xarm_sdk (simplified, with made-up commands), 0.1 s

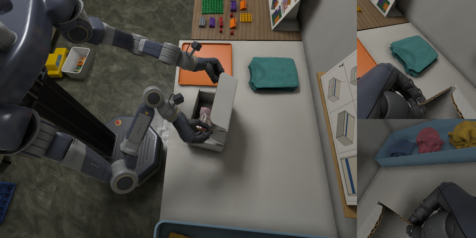R 576 -95 192, 81 23 -53, 11 -96 -25, 0, tips 15 36 124, 18 50 125, 4 51 125, -12 48 121, -28 48 109. L 623 122 190, 64 -55 -53, -51 -82 24, 0, tips 15 -38 124, 21 -52 125, 4 -53 126, -12 -52 122, -28 -49 109. Base. Camera 547 -346 901, -11 38 -92, 99 9 -8
right.set_servo_cartesian([576.1, -95.5, 191.9, -155.1, -53.9, -14.3])
right.set_gripper_position(0)
right.move_thumb(15.5, 36.3, 124.1)
right.move_index(18.2, 49.9, 124.9)
right.move_middle(4.4, 51.3, 124.8)
right.move_ring(-12.5, 48.4, 121.2)
right.move_little(-27.9, 48.5, 109.1)
left.set_servo_cartesian([622.6, 121.5, 190.3, 155.6, -54.3, -11.7])
left.set_gripper_position(0)
left.move_thumb(15.0, -37.8, 124.4)
left.move_index(21.3, -51.6, 125.4)
left.move_middle(3.9, -53.2, 125.6)
left.move_ring(-12.5, -51.9, 122.2)
left.move_little(-27.8, -48.9, 109.2)
base.move(0.0, 0.0, 0.0)

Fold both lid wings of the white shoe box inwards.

right.set_servo_cartesian([576.6, -91.4, 191.4, -153.3, -54.0, -16.5])
right.move_thumb(16.1, 60.4, 113.0)
right.move_index(19.8, 35.6, 118.4)
right.move_middle(4.4, 45.8, 121.6)
right.move_ring(-12.4, 47.1, 121.0)
right.move_little(-27.8, 48.4, 109.1)
left.set_servo_cartesian([622.6, 116.2, 188.4, 153.9, -54.0, -9.8])
left.move_thumb(18.2, -63.9, 113.1)
left.move_index(20.0, -39.7, 119.9)
left.move_middle(4.5, -43.8, 121.7)
left.move_ring(-11.9, -46.3, 120.6)
left.move_little(-27.7, -49.5, 109.1)
